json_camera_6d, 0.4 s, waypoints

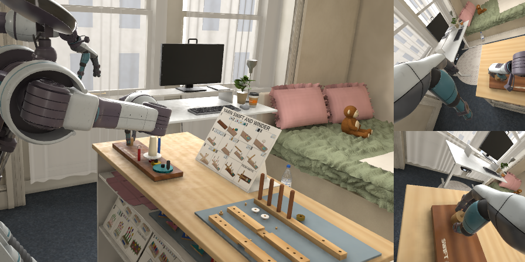R -345 42 2165, -7 95 29, 7 -29 96, 34, tips 21 31 153, 34 85 155, 9 85 154. L -525 -270 2038, -6 95 29, -38 25 -89, 119, tips 21 14 152, 30 -130 154, 6 -130 154. Base. Camera 755, 7 -95 -29
{"right": {"position": [-0.345, 0.042, 2.165], "rotation": [-0.996, -0.082, 0.043, 0.065, -0.288, 0.955], "gripper": 0.034, "thumb": [0.021, 0.031, 0.153], "index": [0.034, 0.085, 0.155], "middle": [0.009, 0.085, 0.154]}, "left": {"position": [-0.525, -0.270, 2.038], "rotation": [0.924, 0.168, -0.345, -0.378, 0.246, -0.892], "gripper": 0.119, "thumb": [0.021, 0.014, 0.152], "index": [0.030, -0.130, 0.154], "middle": [0.006, -0.130, 0.154]}, "base": [0.000, 0.000, 0.000]}

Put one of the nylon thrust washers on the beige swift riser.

{"right": {"position": [-0.344, 0.023, 2.159], "rotation": [-0.996, -0.082, 0.043, 0.065, -0.288, 0.955], "gripper": 0.038, "thumb": [0.021, 0.029, 0.152], "index": [0.034, 0.087, 0.155], "middle": [0.009, 0.086, 0.154]}, "left": {"position": [-0.525, -0.270, 2.038], "rotation": [0.924, 0.168, -0.345, -0.378, 0.246, -0.892], "gripper": 0.119, "thumb": [0.021, 0.014, 0.152], "index": [0.030, -0.130, 0.154], "middle": [0.006, -0.130, 0.154]}, "base": [0.000, 0.000, 0.000]}
